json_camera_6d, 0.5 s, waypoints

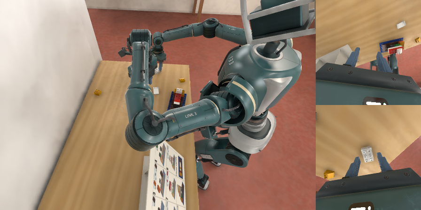R -5 -264 1171, -2 61 79, -71 -57 41, 50. L -56 -82 709, -1 60 80, 65 -60 46, 50. Base. Camera 815, 2 -61 -79
{"right": {"position": [-0.005, -0.264, 1.171], "rotation": [-0.702, 0.555, -0.445, -0.711, -0.569, 0.412], "gripper": 0.050}, "left": {"position": [-0.056, -0.082, 0.709], "rotation": [-0.762, -0.522, 0.383, 0.647, -0.605, 0.464], "gripper": 0.050}, "base": [0.000, 0.000, 0.000]}

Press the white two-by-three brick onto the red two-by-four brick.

{"right": {"position": [-0.003, -0.250, 1.191], "rotation": [-0.697, 0.560, -0.448, -0.717, -0.564, 0.410], "gripper": 0.050}, "left": {"position": [-0.056, -0.082, 0.709], "rotation": [-0.762, -0.522, 0.383, 0.647, -0.605, 0.464], "gripper": 0.050}, "base": [0.000, 0.000, 0.000]}
